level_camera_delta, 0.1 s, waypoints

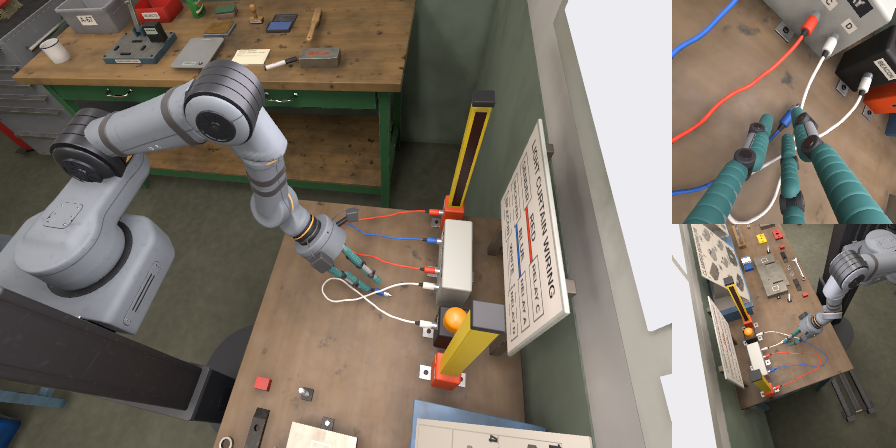R -18 750 328, 58 79 -22, 73 -62 -29, 28. Base. Camera 794, -11 83 54, 99 13 0

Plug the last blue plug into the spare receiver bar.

R504518488501500500500 B500500500
